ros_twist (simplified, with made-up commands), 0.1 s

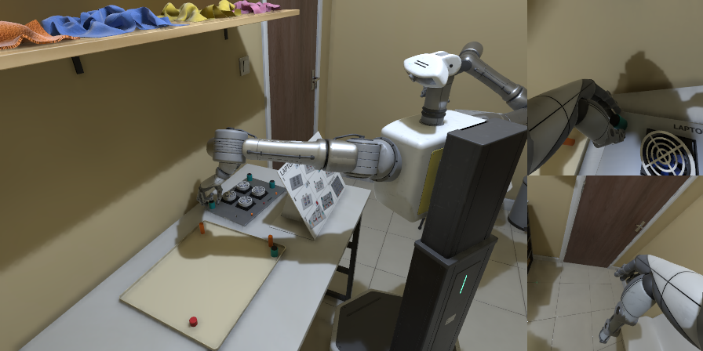R 427 -522 362, 0 0 -100, 100 0 0, 104, tips 9 -10 133, 25 112 135, 7 113 135, -11 113 131. L 615 556 39, 0 -1 -100, -34 -94 0, 32, tips 15 -27 134, 25 -75 136, 6 -75 135, -11 -44 71. Base. Camera -539 856 819, 78 -38 -49, -46 -89 -5

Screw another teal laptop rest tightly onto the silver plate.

right_twist: {linear: {x: 0.000, y: 0.000, z: 0.000}, angular: {x: 0.00, y: 0.00, z: 0.00}}
right_gripper: {position: 0.104}
right_thumb: {thumb_x: 0.000, thumb_y: 0.000, thumb_z: 0.000}
right_index: {index_x: 0.000, index_y: 0.000, index_z: 0.000}
right_middle: {middle_x: 0.000, middle_y: 0.000, middle_z: 0.000}
right_ring: {ring_x: 0.000, ring_y: 0.000, ring_z: 0.000}
left_twist: {linear: {x: -0.007, y: 0.001, z: 0.000}, angular: {x: 0.00, y: 0.00, z: 0.00}}
left_gripper: {position: 0.031}
left_thumb: {thumb_x: -0.003, thumb_y: -0.009, thumb_z: 0.000}
left_index: {index_x: 0.000, index_y: 0.019, index_z: 0.000}
left_middle: {middle_x: 0.001, middle_y: 0.013, middle_z: -0.001}
left_ring: {ring_x: 0.000, ring_y: 0.000, ring_z: 0.000}
cmd_vel: {linear: {x: 0.000, y: 0.000}, angular: {z: 0.00}}
